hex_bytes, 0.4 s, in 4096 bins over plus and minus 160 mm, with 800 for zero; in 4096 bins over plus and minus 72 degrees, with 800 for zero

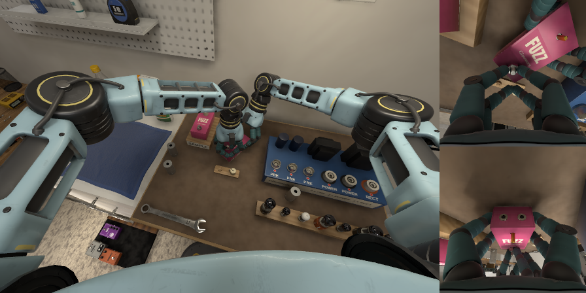R 82 520 387, -33 89 -32, 70 0 -71, 54, tips 19 -35 131, 19 35 131, -19 35 131, -19 -35 131. L 30 492 317, 1 100 -8, 99 0 13, 12, tips 19 14 130, 19 -14 131, -19 -6 128, -19 6 128. Base. Camera 551, 0 83 56, 100 0 0

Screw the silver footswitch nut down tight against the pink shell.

800800800800800800A6E80080080080080080080080080080080080084974E7FA87680BD59FFF7F582C8048007CC81A8007BE80C80083B812800800800
